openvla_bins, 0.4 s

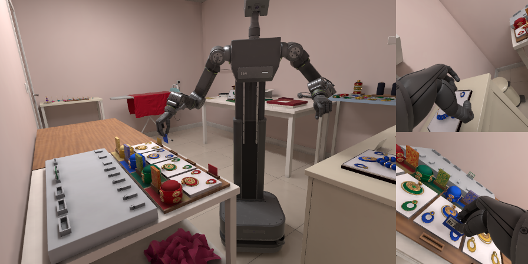R -170 13 1121, 10 99 10, -83 13 -54, 0, tips 13 32 104, 20 45 105, 6 43 105, -8 35 47, -18 35 43. L 529 -57 964, -6 99 -10, 27 11 96, 32, tips 13 -9 91, 13 -70 92, 6 -37 62, -8 -34 55, -18 -33 49. Base. Camera 378, -5 -96 -27

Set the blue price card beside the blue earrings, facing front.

147 150 132 128 128 128 1 128 128 128 128 128 128 128 128 128 128 128 128 128 128 128 128 128 128 128 128 128 99 128 128 128 128 128 128 128 128 128 128 128 128 128 128 128 128 128 128
